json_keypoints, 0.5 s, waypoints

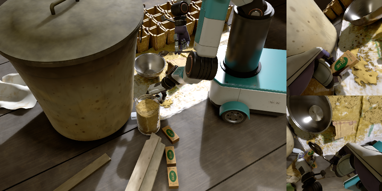R 318 -29 237, -2 96 -27, -23 -27 -93, 0, tips 15 41 121, 24 53 121, 6 55 123, -8 29 64, -17 31 56. L 394 171 66, 0 14 -99, -99 12 2, 36, tips 15 -19 122, 24 -71 123, 6 -71 122, -8 -28 65, -16 -31 57. Camera 183 1193 1204, 18 -67 -72, -98 -22 -4
{"right": {"points": [320.6, -144.7, 269.9, 320.1, -26.6, 246.7, 315.5, -31.9, 228.0], "thumb": [15.2, 41.2, 121.2], "index": [23.8, 53.4, 120.8], "middle": [6.3, 55.0, 122.6], "ring": [-7.9, 29.0, 64.0], "little": [-17.2, 30.9, 56.3]}, "left": {"points": [394.3, 154.7, 184.5, 365.8, 174.7, 66.3, 421.9, 167.8, 65.1], "thumb": [15.3, -19.4, 121.5], "index": [23.8, -70.7, 123.1], "middle": [6.5, -71.1, 122.5], "ring": [-7.7, -28.2, 65.0], "little": [-16.3, -30.9, 56.7]}}

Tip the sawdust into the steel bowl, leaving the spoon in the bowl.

{"right": {"points": [314.8, -217.9, 261.8, 319.1, -100.3, 236.1, 317.0, -106.1, 217.1], "thumb": [16.8, 52.0, 117.1], "index": [22.5, 48.2, 118.7], "middle": [5.9, 50.3, 120.6], "ring": [-8.2, 29.2, 63.1], "little": [-17.0, 31.0, 57.4]}, "left": {"points": [425.6, 150.4, 180.2, 410.3, 162.6, 60.0, 451.1, 172.0, 63.0], "thumb": [16.4, -29.9, 119.5], "index": [22.8, -62.7, 121.9], "middle": [6.3, -66.8, 121.4], "ring": [-7.9, -28.3, 63.2], "little": [-15.7, -31.0, 57.5]}}
